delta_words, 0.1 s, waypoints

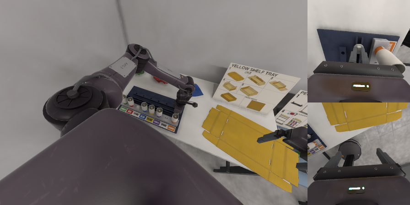R 447 402 49, 0 100 0, 72 0 -69, 110. L 172 684 357, 0 100 0, -39 0 -92, 11. Base. Head 44 57. Camera 1541, 0 84 54, 100 0 0

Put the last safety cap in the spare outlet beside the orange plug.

R right 0 tipaway 0 L left 9 up 38 near 4 tipaway 0 close 11 B500499500 E499500
